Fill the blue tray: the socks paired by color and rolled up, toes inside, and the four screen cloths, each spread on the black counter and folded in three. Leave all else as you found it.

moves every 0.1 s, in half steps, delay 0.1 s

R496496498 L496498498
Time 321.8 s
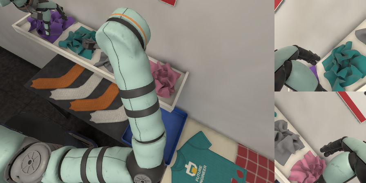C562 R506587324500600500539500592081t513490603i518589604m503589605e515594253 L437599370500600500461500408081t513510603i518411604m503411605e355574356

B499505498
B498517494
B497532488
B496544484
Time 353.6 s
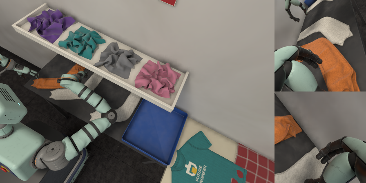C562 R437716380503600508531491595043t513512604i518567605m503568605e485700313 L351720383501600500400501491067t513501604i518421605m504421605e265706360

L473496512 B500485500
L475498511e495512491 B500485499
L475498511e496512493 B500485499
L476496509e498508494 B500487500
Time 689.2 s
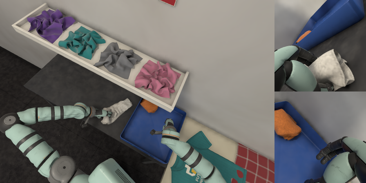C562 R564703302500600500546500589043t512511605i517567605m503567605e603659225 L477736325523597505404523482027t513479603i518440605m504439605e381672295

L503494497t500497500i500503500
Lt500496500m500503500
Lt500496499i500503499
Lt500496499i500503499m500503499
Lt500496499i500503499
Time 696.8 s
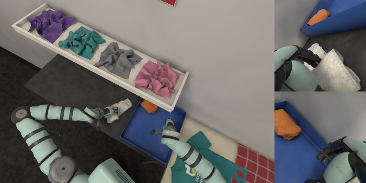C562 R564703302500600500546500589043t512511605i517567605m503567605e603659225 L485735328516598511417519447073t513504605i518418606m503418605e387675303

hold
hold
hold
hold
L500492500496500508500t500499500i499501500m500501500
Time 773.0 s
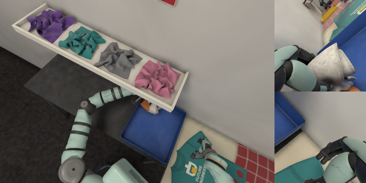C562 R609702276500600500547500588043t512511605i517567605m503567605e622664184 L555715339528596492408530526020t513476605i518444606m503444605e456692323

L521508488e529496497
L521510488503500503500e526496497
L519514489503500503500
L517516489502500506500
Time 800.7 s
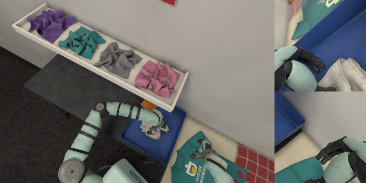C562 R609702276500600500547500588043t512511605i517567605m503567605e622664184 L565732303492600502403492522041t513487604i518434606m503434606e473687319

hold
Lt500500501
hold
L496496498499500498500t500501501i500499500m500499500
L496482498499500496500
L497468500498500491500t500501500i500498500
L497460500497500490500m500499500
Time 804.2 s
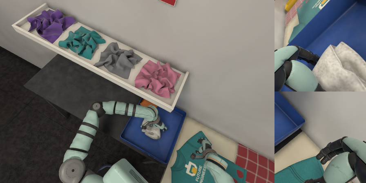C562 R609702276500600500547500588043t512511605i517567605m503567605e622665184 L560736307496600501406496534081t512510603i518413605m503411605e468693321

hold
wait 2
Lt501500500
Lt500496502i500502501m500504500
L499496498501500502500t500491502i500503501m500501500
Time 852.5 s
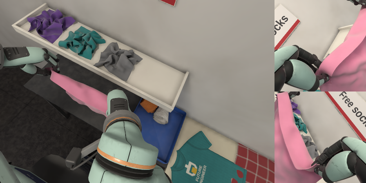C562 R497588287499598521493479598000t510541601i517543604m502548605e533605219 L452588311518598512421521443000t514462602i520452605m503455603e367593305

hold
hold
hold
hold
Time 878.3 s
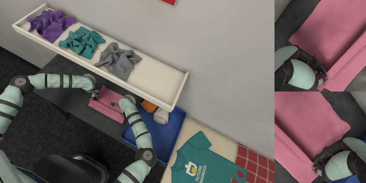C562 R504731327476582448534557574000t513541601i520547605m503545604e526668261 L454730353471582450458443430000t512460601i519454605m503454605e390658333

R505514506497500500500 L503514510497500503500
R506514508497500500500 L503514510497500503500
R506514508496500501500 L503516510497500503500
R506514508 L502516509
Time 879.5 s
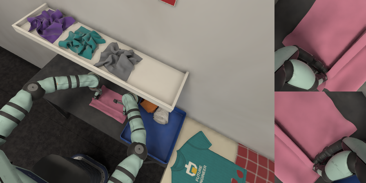C562 R506736330474579444533562572000t513542601i520547605m503545604e520672265 L456736356469579447460438432000t512460601i519454605m503454605e397664331

R502496496i497481490
R502496496503500497500t503518490i497482491m501493497 L497496500504500499500t504480489i497518491
R503494497509500495500t501509496i498488495m501497499 L498494501509500495500t503490495i498512495m500505497
R504494499515500493500t501493502i499499499m501503501 L497492503515500493500t501505502i498501499m500498500
R503494500516500491500t500484503i500506500m501508501 L497492503516500491500t501515503i499493500m500493500
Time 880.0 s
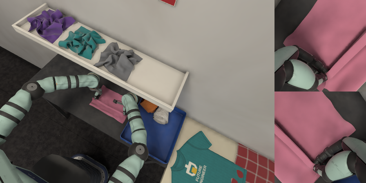C562 R506736330475581447534559573000t513542601i518547605m503545604e521671264 L456736357470581449459441431000t512460601i519454605m503454605e395663331

R502494499516500491500t500485504i498504500m500506502 L498492501515500490500t501513503i498496500m501496500
R502494499518500493500t499481503i499509500m500510501 L500494500515500490500t501518502i498491500m501491500
R503494503516500494500t500493501i500504500m500504500 L503494503515500490500t500506501i500497500m500497500e490488503
R505494509513500494500t500494500i500505500m500505500 L505494509514500491500t500506500i500494500m500494500
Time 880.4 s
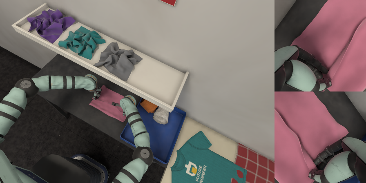C562 R507736331480588457537547580013t513526605i517552605m503552606e526671260 L456736358476588459455453424012t513473604i518448605m504448605e390660333

R507494515512500495500t500500499i500501500m500501500 L507492512510500494500t500501500i501498500m500498500
R507494515512500495500t500498500i500503500m500503500 L507494515510500494500t500503500i500496500m500497500
R507494515512500495500 L509494516510500494500m500497500
R509494514510500494500 L507494515510500494500m500498500
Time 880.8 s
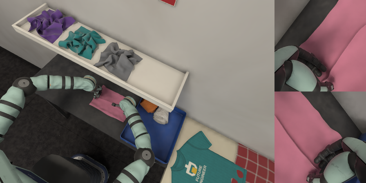C562 R509735335484593466539538584022t513522604i517557605m504556605e527671259 L458735361481593468453462420022t513478605i518443605m504443605e389659333

R509490514510500494500t500498500i500502500m500503500 L507490515510500494500t500502500i500498500m500497500
R509476514509500495500m500502500 L506478513509500495500t500502500
R509464511507500496500t500497500i500503500m500503500 L504466515507500496500t500503500i500497500m500498500
R509462511506500498500i500502500 L503460513506500495500i500498500
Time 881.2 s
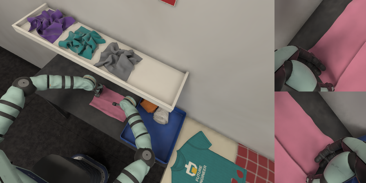C562 R511732339488596473540529587027t513520605i518559605m504560605e528669259 L460732366485596475451471418028t513481605i518441605m504440605e388657334

R509464511506500498500t500498500i500502500m500502500e500480506 L503462513506500495500t500502500i500498500m500498500
R509466511506500498500 L504466515506500498500
R509466511507500496500t500499500i500501500 L504468515506500498500t500501500
R509468511507500496500t500499500 L505468512507500496500
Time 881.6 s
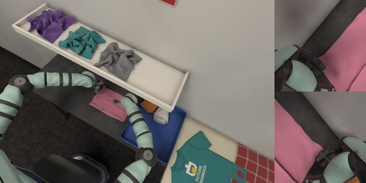C562 R514725342490597478541524588031t513518605i518561605m503562605e529665259 L461725370488597479451476417032t512483605i518438605m504438605e388654334

R506472508506500498500 L502472509
R503484503 L501484504
L500494500502500499500
hold
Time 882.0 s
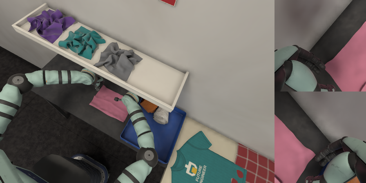C562 R515721344491598481541521589032t512517605i518562605m503562605e529663259 L462721372489598482450479416032t512483605i518438605m504438605e387652334

hold
hold
R504514517507500496500 L509516514507500496500
R510534536515500493500 L520534530514500491500
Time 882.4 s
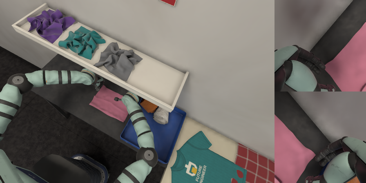C562 R515722346492598483541518589032t512517605i518562605m503562605e528665260 L463722373490598484450482415032t512483605i518438605m504438605e388654334

R512544545519500492500 L525542536517500489500
R510542543519500492500 L523542533519500489500
R505532525515500493500 L514534520515500493500
R501522507510500497500 L505524503509500495500
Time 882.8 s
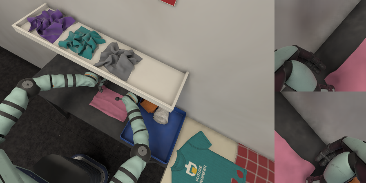C562 R518731355497600494542507591033t512517605i518562605m503562605e523670263 L468731380497600494449494414032t512483605i518438605m504438605e392660333

R499518498507500496500 L500518497506500495500
R500520497506500498500 L499518498
R499520498504500499500 L500520500504500499500
R500518500503500497500 L500520500506500498500e512512495
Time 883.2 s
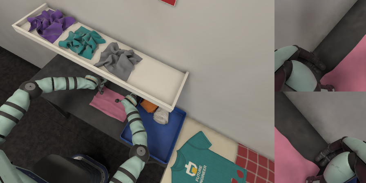C562 R518736355499600499542502591033t512517605i518562605m503562605e522674263 L468736381499600498449498414032t512483605i518438605m504438605e393664332

R500510497503500497500 L500510497
hold
hold
hold
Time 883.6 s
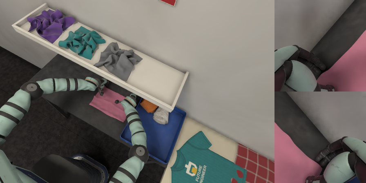C562 R518738355500600500542500591032t513518605i518562605m503562605e522675263 L469738381500600500449500414032t512483605i518438605m504438605e394665332

hold
Rt500499500
Rt500502500i500498500m500499500 Lt501498500i500501500
Rt501507499i500495499m500498499 Lt501493499i500504500m500502500
Rt500504500i500496500m500496500 Lt500496500m500505500
Rt501509498i500494499m500497499 L499498498t501491498i500506499m500503499
Rt501518495i500489497m500493498 Lt500499500i500502500m500502500
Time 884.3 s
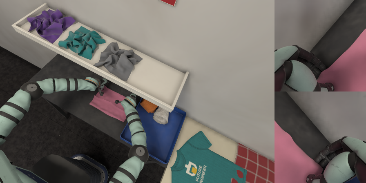C562 R518738355500600500542500591025t513521604i518558605m503559605e522675263 L469738381500600500449500414025t513479604i518442605m504441605e394665332

Rt502523492i499485495m500492497 Lt500497500i500503500m500501500
Rt501516495i500490497m500494499 Lt500493499i500505499m500503500
Rt500504499i500497500 Lt501488497i500509498m500505499
Rt500501501 Lt501484495i499511497m500507498
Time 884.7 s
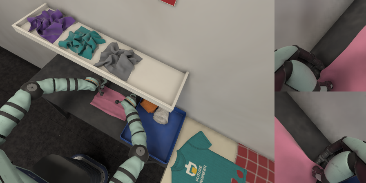C562 R518739355500600500542500591001t514537600i517548602m504552603e522675263 L469738381500600500449500414017t513474604i518446605m504443605e394665332

Rt500499501i500498500m500499501 Lt501489497
Rt500502500i500497499m500498500 Lt501489496i500508497m500505498
Ri500497500 Lt501492497i500506498m500504499
Rt501508497i499493498m500496499 Lt502485494i500511496m500505499
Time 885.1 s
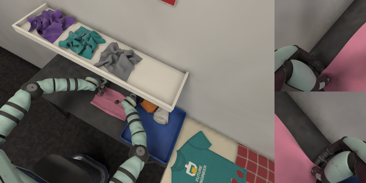C562 R518739356500600500542500591001t513536601i518548603m504550603e522675263 L469738381500600500449500414001t514465601i518452603m504450603e394665332

Rt501509496i499492497m500496499 Lt501485493i499512495m500505499
Rt502517492i499487494m500494498 Lt502482491i499515494m500506499
Rt503519491i500486494m500494498 Lt502481490i499516493m500507498
Rt503519490 Lt502480490i499517493
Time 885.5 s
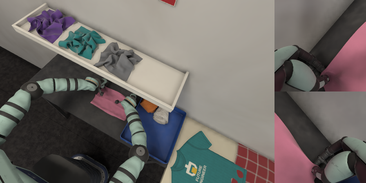C562 R518738355500600500542500591000t513537601i517547603m503547603e522675263 L469738381500600500449500414000t514464602i517452604m503452603e394665332

Rt503519490i499484493m500495498 Lt502479489i499518492m501507497
Rm501495498 Lt502479489
Rt502519490 Li495515493m501505498
Ri494487494m501495499 Li497517492
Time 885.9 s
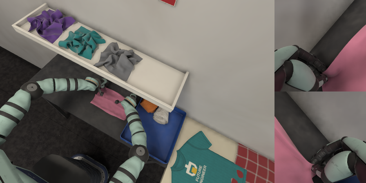C562 R518738355500600500542500591000t515539601i524544603m504544602e522675263 L469738381500600500449500414000t511462601i518454604m504455603e394665332

Rt501519490 Lt505480489m500506498
Rt501520489
Ri493487494m500494497 Lt505479489
Li497517492
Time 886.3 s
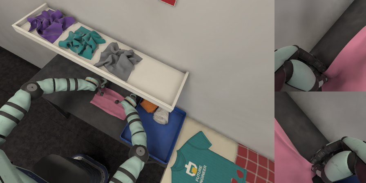C562 R518738355500600500542500591000t514540601i522545604m504544603e522675263 L469738381500600500449500414000t511462601i519455604m503454604e394665332

Ri494485493 L497498500
Ri500482491m500494497
Lt505478488i497517491m501508496
Rt502520489m500494497
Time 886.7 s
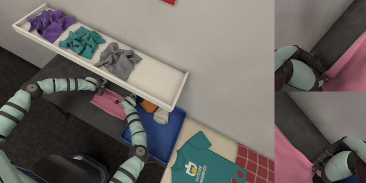C562 R518738355500600500542500591000t515540601i519546604m504544603e522675263 L468738382500600500449500414000t511462602i519455605m504454604e394665332

Ri497483492
Li498518491
R499494496 L496494495
R495484491504502499500i498482491m501494497 L495484491503498497500
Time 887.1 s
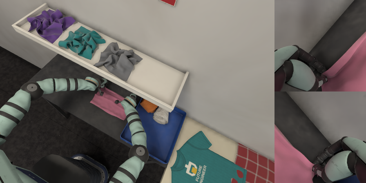C562 R518738355500600500542500591000t514540601i518546605m503543603e522675263 L468738381500600500449500414000t511462602i518455605m504455604e394665332

R494476487507502496500i499481491 L494474487507498496500
R493472485509502495500 L491470484509498495500
R494474487507502496500t503521488 L493474485507498496500
R495484491 L496484493503500497500
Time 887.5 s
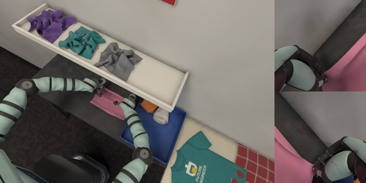C562 R517734353503600505543494590000t514540602i518546605m504543603e526674260 L467734379503600505450506413000t511462602i519455605m505455604e390662333

Rt503521488
L499498498
hold
hold
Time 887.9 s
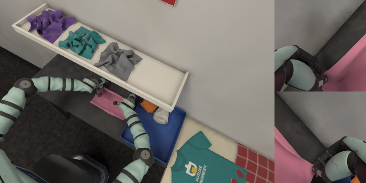C562 R517733353503600506543493590000t514540602i517546605m504543603e527673259 L467733379504600506450507414000t511462602i519455605m505455604e388661333

R497488490504502499500e506492498 L494488490504498499500
R494480484507502496500 L490480485507496496500
R493478482509502495500 L489478483507496496500
R492478481507504496500 L490478485507498496500
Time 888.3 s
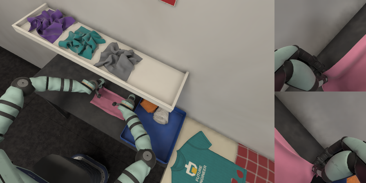C562 R516730351505599510544489589000t514540602i517546605m504543603e529672258 L466730377505599510452511413000t511462602i519455605m505455604e386660334

R493478482507504496500 L490478485507498496500
R493480482509502495500 L489480483509498495500
R489484478509502495500 L488484479509498495500e486492502
R485488473509500495500 L485488473509498495500
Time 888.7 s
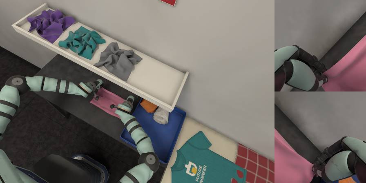C562 R514727348508598516545482587000t514540602i517546605m504543603e532671255 L464727374508598516454518413000t511462602i519455605m505455604e382658335

R487492472509500495500 L484490472509500495500
R486494470509500495500 L484492472509500495500
R484492472509500495500 L485492473509500495500
R485494473509500495500 L487494472509500495500
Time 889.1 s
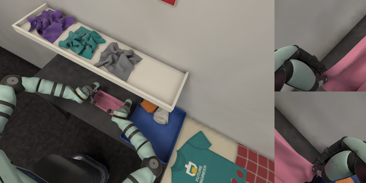C562 R512725342512597523545474586000t514540602i517546605m504543603e535672251 L461725369512597523455526414000t511462602i519455605m505455604e377658335

R488500473507500496500 L485500473507500496500
R487506475506500498500e504510489 L487508475507500496500
R487512475507500496500e502512490 L487510475507500496500
R487512475507500496500 L487512475505500496500
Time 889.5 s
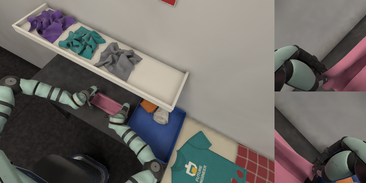C562 R509726337515595529544468584000t514540602i517546605m504543603e537675247 L458726363515595529456533416000t511462602i519455605m505455604e373660335

R487512475506500498500 L487512475505500496500
R488512476505500496500 L488512476507500496500
R490514479505500496500 L490512482506500498500
R493514485 L491514486504500499500
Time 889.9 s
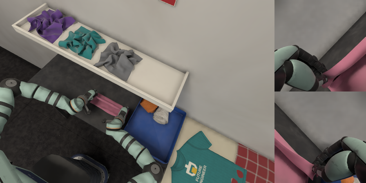C562 R506729332517593533543463582000t514540602i517546605m504543603e537678244 L456729359517593533457538418000t511462602i519455605m505455604e371664334

R494514487504500499500 L493516488e502512499
R494514487 L493516488502500499500e504510499
R494514490503500497500 L494514487503500497500
R494514490 L494512487
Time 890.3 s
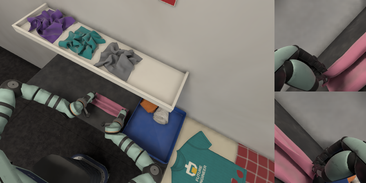C562 R505733330518592535543460581000t514540602i517546605m504543603e537682243 L455733356518592535457540419000t511462602i519455605m505455604e371667334

L496506493502500499500
R499500496 L497500497
hold
hold
hold
